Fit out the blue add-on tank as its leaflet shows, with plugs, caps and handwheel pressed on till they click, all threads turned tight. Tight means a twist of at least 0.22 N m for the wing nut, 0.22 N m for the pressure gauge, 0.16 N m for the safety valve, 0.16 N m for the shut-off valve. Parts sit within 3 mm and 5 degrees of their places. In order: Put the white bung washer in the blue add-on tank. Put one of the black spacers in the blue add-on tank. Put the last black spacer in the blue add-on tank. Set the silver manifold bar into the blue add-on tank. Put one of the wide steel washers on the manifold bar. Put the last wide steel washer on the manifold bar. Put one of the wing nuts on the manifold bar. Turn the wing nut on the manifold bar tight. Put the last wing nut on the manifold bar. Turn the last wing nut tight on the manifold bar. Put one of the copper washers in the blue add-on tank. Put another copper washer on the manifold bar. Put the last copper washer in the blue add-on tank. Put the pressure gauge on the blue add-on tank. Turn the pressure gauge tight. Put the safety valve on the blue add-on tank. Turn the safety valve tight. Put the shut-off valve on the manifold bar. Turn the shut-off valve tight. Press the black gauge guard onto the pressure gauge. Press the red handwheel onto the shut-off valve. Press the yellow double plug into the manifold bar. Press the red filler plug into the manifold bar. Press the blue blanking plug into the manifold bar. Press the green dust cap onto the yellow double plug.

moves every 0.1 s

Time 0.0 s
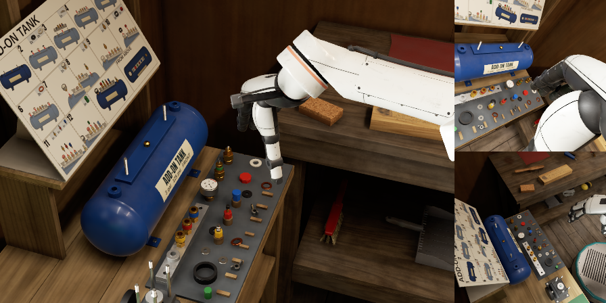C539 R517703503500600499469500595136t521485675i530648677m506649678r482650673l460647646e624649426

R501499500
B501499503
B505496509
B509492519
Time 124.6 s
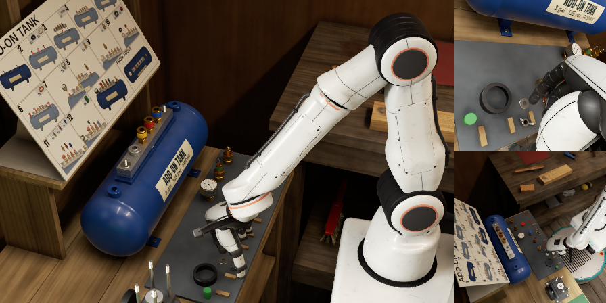C539 R505800521516598488460517590051t521517677i522616678m509562605r486557593l470556584e577651505

R501504499
R501508499
R501510500
R501510500500500500500
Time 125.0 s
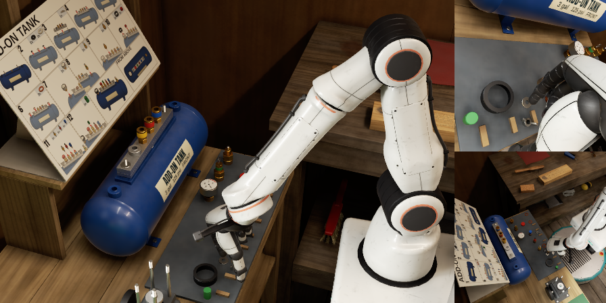C539 R505803522517598488460517590051t521517677i522616678m509562605r486557593l470556584e574651505

R502510499
R501509499
R498505500
R494501501
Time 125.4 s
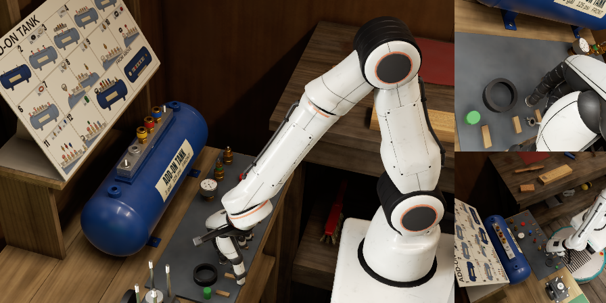C539 R505807522517598488460518590050t521517677i521615678m509562605r486557593l470556584e571652505

R492500501
R492500500
R492500500
R493500501i500503500
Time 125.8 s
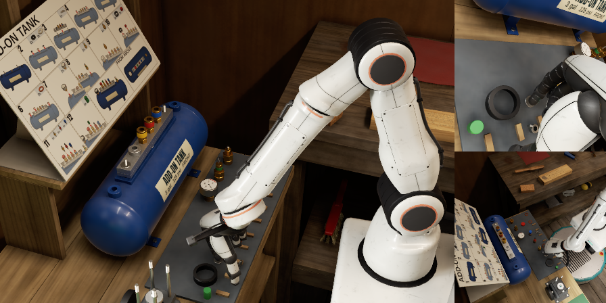C539 R501807522517598488460517590050t521517677i521615678m509562605r486557593l470556584e568653505

R493500501
R492500501i500503501
R492500500
R493500500i501503501
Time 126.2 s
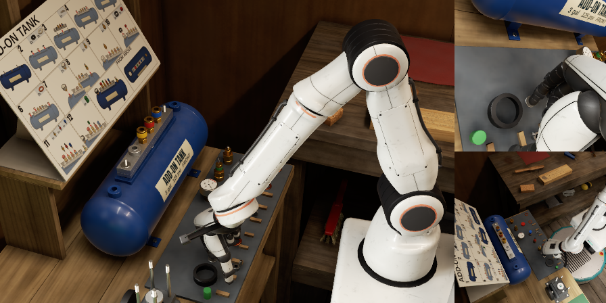C539 R498807523517598488461517590050t521517677i521615678m509562605r486557593l470556584e566654505

R492501500
R492501501i501503500
R492501501
R492501500i501504500
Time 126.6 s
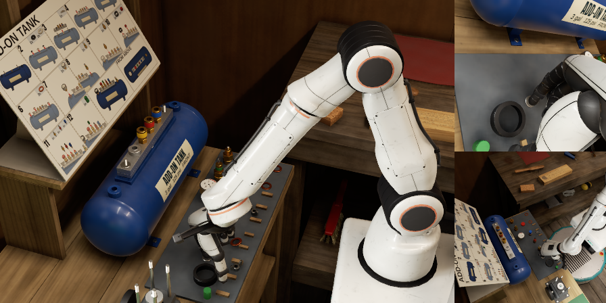C539 R494807524517598489461517590050t521517677i521615678m509562605r486557593l470556584e564655505

R493501500
R493501501i501504500
R496500500
R500498499
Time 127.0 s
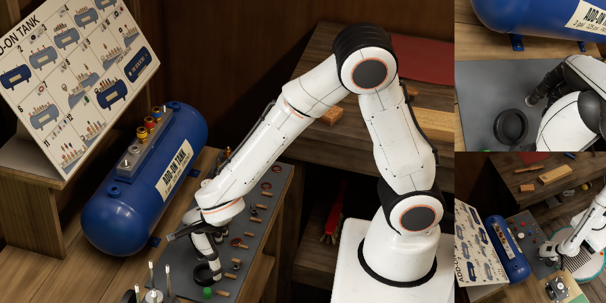C539 R492807525517598489461517590051t521517677i521616678m509562605r486557593l470556584e562655505

R502494498i501504499
R502489499i500500499
R501482499i500498500
R501479499i499497500
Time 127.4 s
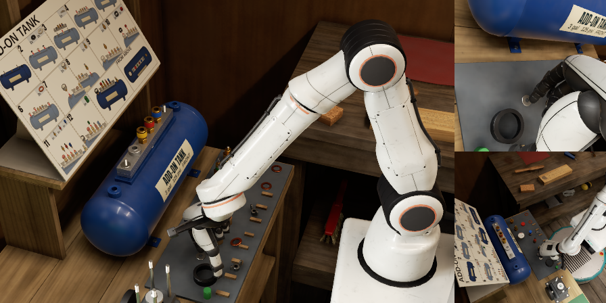C539 R492802525516598488460517590052t521517677i522618678m509562605r486557593l470556584e566654505

R501485499
R501495499
hold
hold
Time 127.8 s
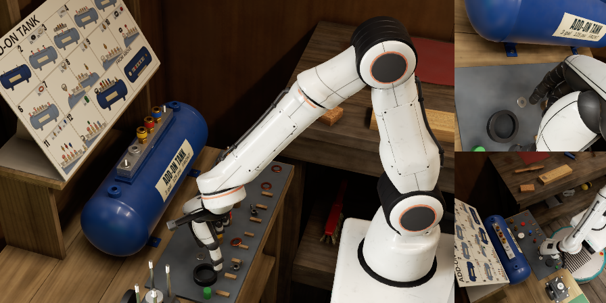C539 R492798524517598488460518590051t521517677i521616678m509562605r486557593l470556584e570653505

hold
hold
R507496497501508501500t500504499i500491490
R514492496502516501500t501508493i502485480
R518490497502523502500t501512483i502487481
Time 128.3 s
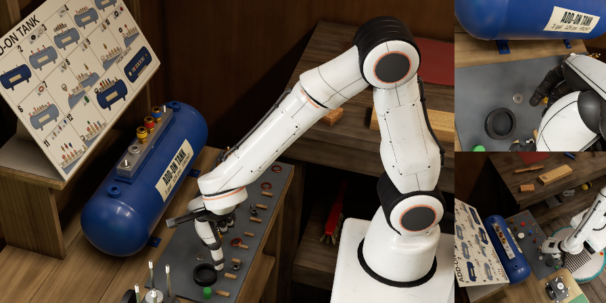C539 R495797524514598488471516594041t522521675i522605667m508562605r486557593l470556584e571652505

R519491500502529502500t501508483i502490489
R514495505503532502500t499502492i500497497
R506500510503532501500t501505493i501496499
R499505512503531500500i500497500
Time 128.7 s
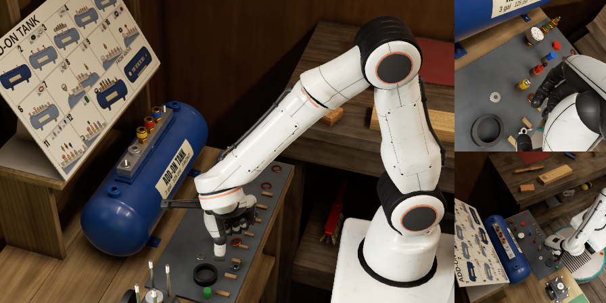C539 R500794526504599487517512598028t522530659i524597656m509562605r486557593l470556584e570653505

R494508511504531500500
R491509509504531499500t500502499
R490510508504531499500t500502500i500499500
R490510507504531499500t500502500
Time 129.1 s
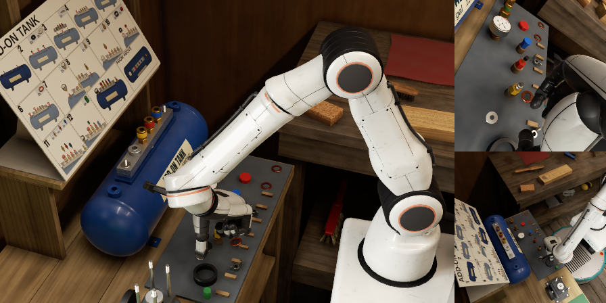C539 R496798531499600492561507579022t523535655i524595657m509562605r486557593l470556584e554659506

R489511506504530499500t501504499i501496499m500500497r500500498l500500498
R487512506503530499500t500501500i500499500m500500501r500500501l500500501
R486513506503529499500t500503499i500497499m500500499r500500499l500500499
R487511506502523499500t500501500i499501500m500500502r500500501l501500501
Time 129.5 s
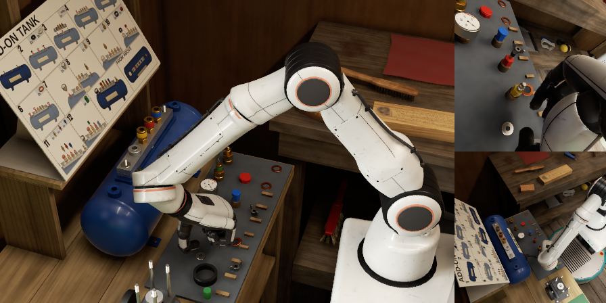C539 R490804535499600499590501543019t524538654i524593656m509562605r486557593l469556584e539669510

R489509504501515499500i500501500
R494505501500508500500r500500501
hold
hold
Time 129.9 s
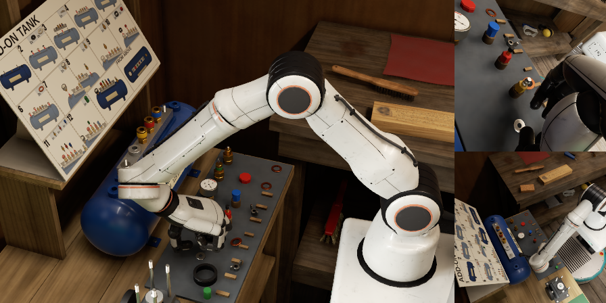C539 R487806536501600500596499529018t524539654i524594656m509562605r486557594l470556584e534674513

hold
hold
hold
R501507499
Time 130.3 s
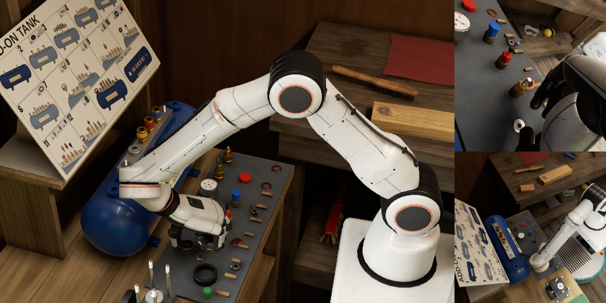C539 R487806536500600499596500529018t524539654i524594656m509562605r486557594l470556584e535674513

R500515499
R500517499
R501513499t500503500i500497500
R501510499t500505500i500495500
